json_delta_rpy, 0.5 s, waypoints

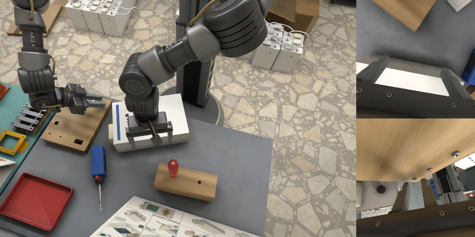R 486 -191 49, -58 47 -67, -63 -77 0, 24. L 582 83 99, 9 6 -99, 53 -85 0, 109. Base. Camera 847 284 794, -47 -19 -86, -38 92 0

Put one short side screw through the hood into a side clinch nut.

{"right": {"position": {"x": -4.5, "y": 3.0, "z": -5.9}, "rotation": {"roll": -0.2, "pitch": -0.3, "yaw": -0.1}, "grip": 0.00}, "left": {"position": {"x": 0.1, "y": -0.1, "z": 0.0}}, "base": {"forward": 0.1, "left": 0.0, "turn_left": 0.0}}
